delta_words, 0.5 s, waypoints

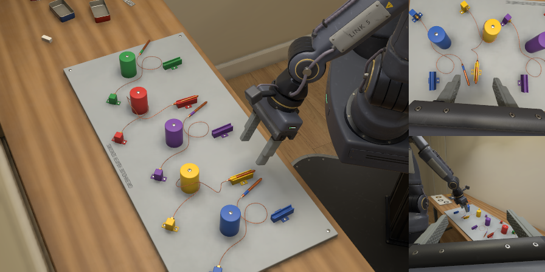R 167 669 1244, -27 7 -96, -95 -19 25, 110. L 114 897 764, -36 92 -17, -41 0 91, 60. Camera 993, 1 75 66, 100 -1 0

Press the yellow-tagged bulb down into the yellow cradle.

R right 1 tipaway 0 L right 17 up 20 away 8 ccw 1
